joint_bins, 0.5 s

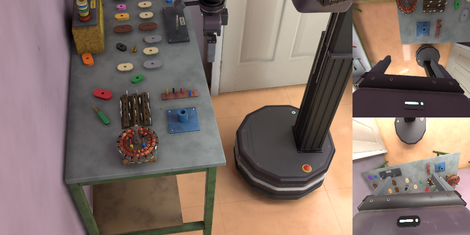R joints 170 9 -128 105 -46 70 -172, 376 -17 538, 0 0 -100, 0 100 0, 110. L joints -17 140 18 92 -81 47 111, 460 408 468, 0 0 -100, 0 -100 0, 110. Torso joints 829. Base. Camera 538 1363 1269, 2 -65 -76, -100 0 -3

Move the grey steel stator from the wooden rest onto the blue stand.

125 124 128 123 129 129 128 255 125 128 126 124 129 129 125 255 128 152 162 149
